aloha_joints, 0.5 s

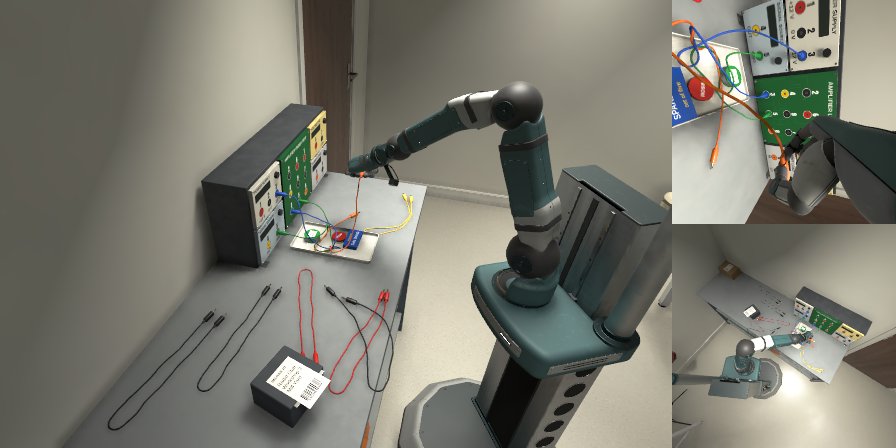R joints 62 16 113 -1 -55, 325 -529 195, -23 -60 -76, 94 -35 -1, 2, tips 18 34 106, 19 58 108, 7 45 62. Torso joints 620. Base. Camera 666 625 857, -18 -79 -58, -98 22 0
[1.075, 0.277, 1.979, -0.026, -0.962, 0.02, 0.018, 0.034, 0.106, 0.019, 0.058, 0.108, 0.007, 0.045, 0.062, 0.620, 0.000, 0.000, 0.000]

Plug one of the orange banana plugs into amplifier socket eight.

[1.033, 0.544, 1.650, 0.117, -1.449, 0.00, 0.019, 0.043, 0.103, 0.020, 0.050, 0.103, 0.007, 0.045, 0.063, 0.620, 0.000, 0.000, -0.001]
